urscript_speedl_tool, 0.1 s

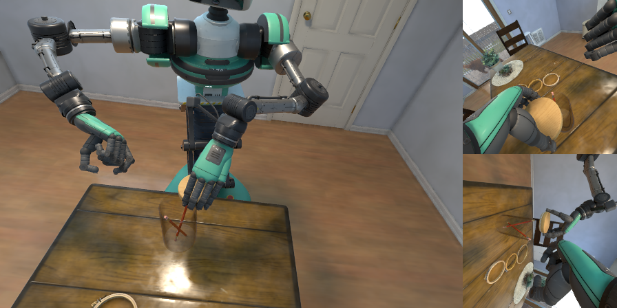R -240 436 381, 5 61 -79, 99 7 12, 17, tips 17 24 106, 17 69 108, 7 44 74, -10 40 66, -22 39 59. L -37 478 401, -21 98 8, 29 -1 96, 89, tips 15 5 125, 21 -98 125, 4 -99 125, -13 -94 122, -28 -95 107. Camera 688, 7 67 74, 99 -11 0

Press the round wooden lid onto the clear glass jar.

speedl(in_tool([0.000, 0.000, 0.000, 0.00, 0.00, 0.00]), a=5) # right
rq_move(209) # right
set_thumb([0.000, 0.000, 0.000]) # right
set_index([0.000, 0.000, 0.000]) # right
set_middle([0.000, 0.000, 0.000]) # right
set_ring([0.000, 0.000, 0.000]) # right
set_little([0.000, 0.000, 0.000]) # right
speedl(in_tool([0.086, -0.093, 0.033, -0.04, 0.02, 0.04]), a=5) # left
rq_move(57) # left
set_thumb([0.000, 0.000, 0.000]) # left
set_index([0.000, 0.000, 0.000]) # left
set_middle([0.000, 0.000, 0.000]) # left
set_ring([0.000, 0.000, 0.000]) # left
set_little([0.000, 0.000, 0.000]) # left
